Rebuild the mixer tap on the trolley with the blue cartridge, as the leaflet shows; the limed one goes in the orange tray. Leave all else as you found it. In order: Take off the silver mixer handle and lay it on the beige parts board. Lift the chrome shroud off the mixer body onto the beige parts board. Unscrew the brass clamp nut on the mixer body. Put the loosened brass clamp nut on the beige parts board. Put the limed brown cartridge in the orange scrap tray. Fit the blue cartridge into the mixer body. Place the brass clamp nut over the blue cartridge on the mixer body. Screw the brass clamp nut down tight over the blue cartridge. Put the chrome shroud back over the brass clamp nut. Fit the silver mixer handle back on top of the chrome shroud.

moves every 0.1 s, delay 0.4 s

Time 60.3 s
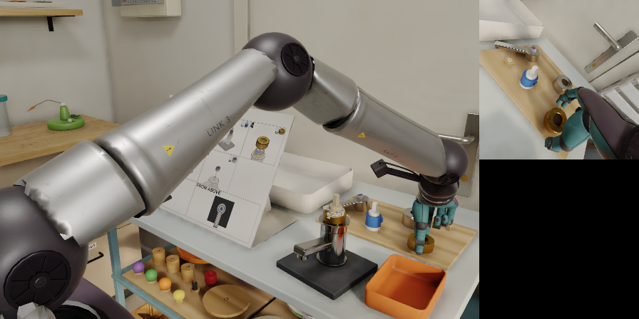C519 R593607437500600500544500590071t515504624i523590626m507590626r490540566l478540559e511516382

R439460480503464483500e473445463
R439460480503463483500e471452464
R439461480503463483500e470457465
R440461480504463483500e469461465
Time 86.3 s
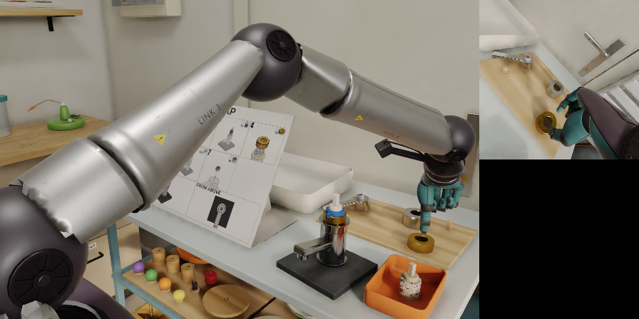C519 R594598436500600500545500589019t515523625i515570626m507544574r490541566l479539559e508514384

Rt500497501i500505501m499500504
Rt500486502i500515502m499504522
Rt500474501i503524501m498527543
Rt500471498i507527498m499551544
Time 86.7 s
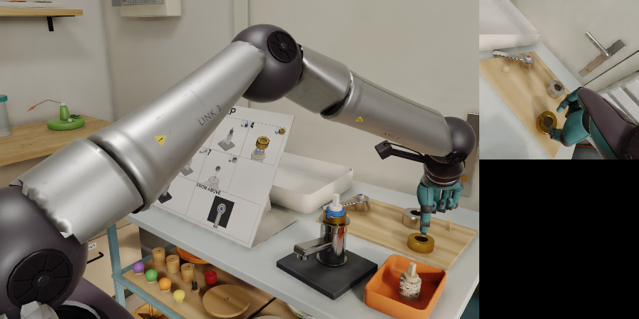C519 R594599436500600500544500590019t515523625i515570626m507544574r490541566l479539559e508514384

Rt500479497i508520497m499556526
Rt500489497m502534506
Rm502517500
hold
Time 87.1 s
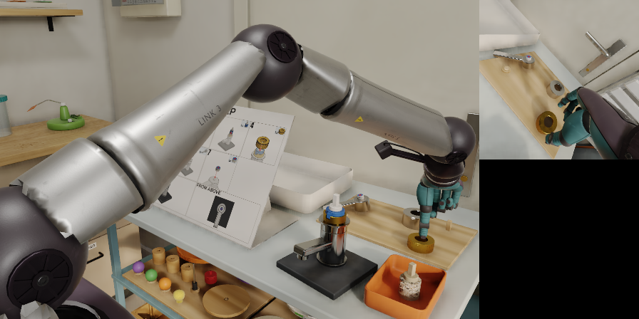C519 R594599436500600500544500590055t515503626i517591627m504557610r490541566l479539559e508514383

R500501499t500506501i500494501m501493500
R499510499t500515502i500488501m500489500
R498520499500501500500t500515501i500489500m500489499
R498526499t500505500m500495500
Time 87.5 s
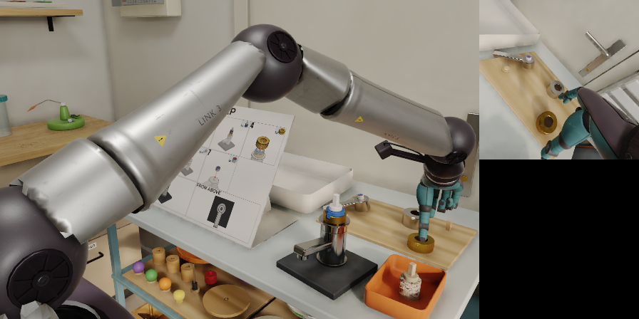C519 R594599436500600500544500590096t515488623i524605625m506605626r490541566l479539559e508514384

R498525499t500503500m500495500
R499517499t500502500m500499500
R499509499t500508500i500498500m500497500r500500499l500501499
Rt500501500m500499500r500499500l500501500
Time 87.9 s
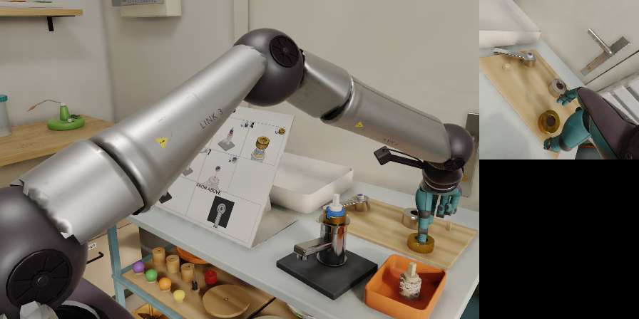C519 R594603436500600500545500589075t515502625i523592626m506594625r490541566l479539559e509515384

Rt500505500i500495500m500496500r500500498l501500499
Ri500495500m500495500r500500501l501500501
Ri500495500m500495500
Rt500503500i500495500m500495500r500500501l500500501
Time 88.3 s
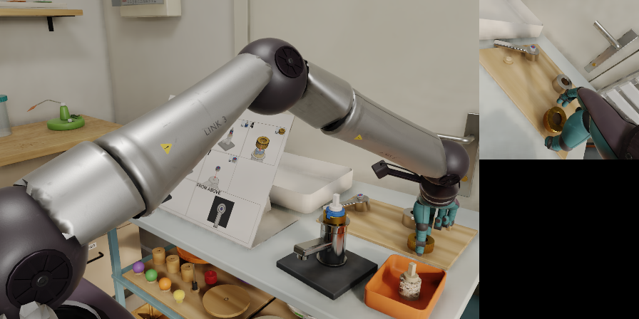C519 R594609436500600500545500589069t515507625i524591625m506591625r490541566l478539559e510518384

Rt500503500i500495500m500495500
Rt500503500i500495500m500495500
Rt500503500i500495500m500495500
Rt500504500i500495500m500495500
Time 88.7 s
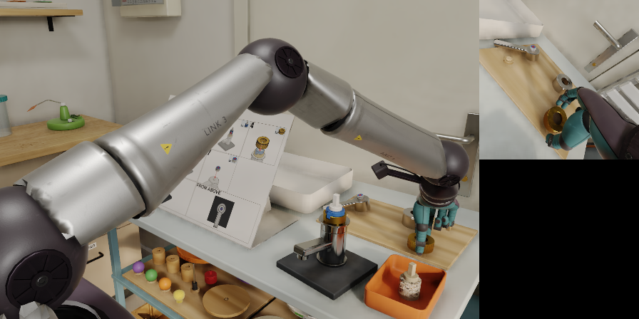C519 R594609436500600500545500589060t515510625i523585625m506586625r490540566l479539559e510518384

Rt500504500i500495500m500495500
Rt500504500i500495500m500495500
Rt500499500i500501500m500495500
Rt500504500i500499500m500499500
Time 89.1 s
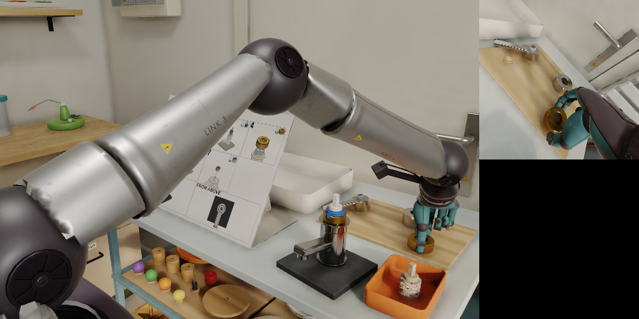C519 R594609436500600500545500589051t515513625i523579625m506579625r490540566l479539559e510518384

Rt500509499i500497500m500498499r500500497l500500498
Rt501513498i500495499m500497498l501500497
Rm500496498r500500497
Rt501512498i499493499m500493498r500500497l501501497
Rt500511499m500493499r500500497
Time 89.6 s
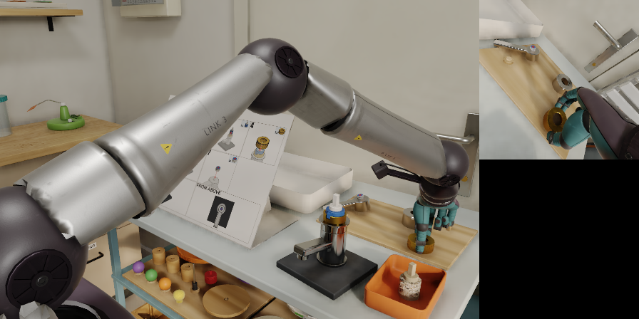C519 R594609436500600500545500589046t515514625i524576625m506576626r490540566l479539559e510518384

Rr500500497l500500498
Rr500500497l500500498
hold
Rt501512498r500501497l500501498
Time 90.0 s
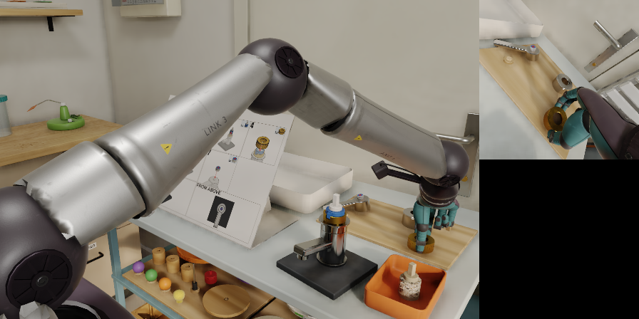C519 R594609436500600500545500589044t515517624i524576625m506576625r490540562l479540556e510518384

hold
hold
R500486500t501515498i499493499m500493498r499501499l500501499
R498473499500499500500
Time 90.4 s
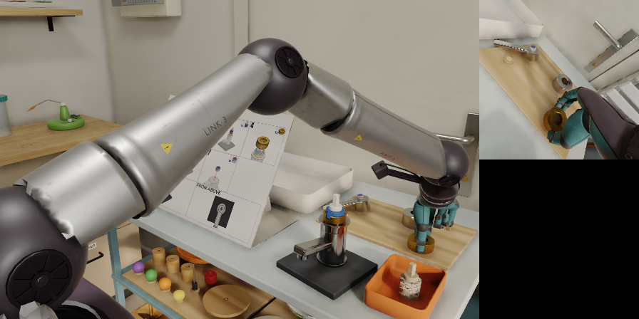C519 R594609436500600500545500589044t515516625i524575625m506575625r491540559l479540553e510518384

R490460497500493500500t501516498r499501499e490478497
R479456494500485500500r500501499e489471493
R465457490500474500500e489466489
R454459487500465500500
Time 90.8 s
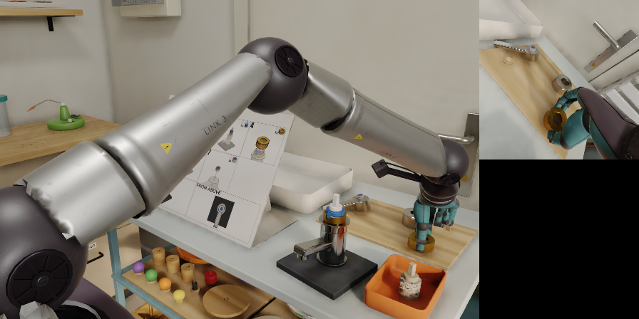C519 R594607436500600500545500589044t515516624i523575625m506575625r490542557l478541552e510518384

R446462485500459500500
R443462485500456501500
R441463484499455501500
R441463484499455501500e486476489
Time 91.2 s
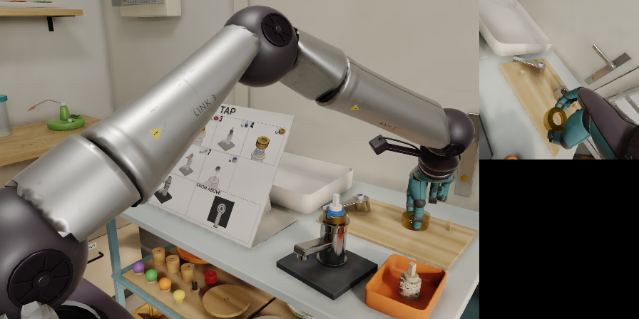C519 R587593434500600500527500596044t515516625i523575625m506575625r490542556l478542551e506509382

R441463483499455501500e484478491
R442465484500456501500e483480493
R448475485500460501500
R455489488499466502500
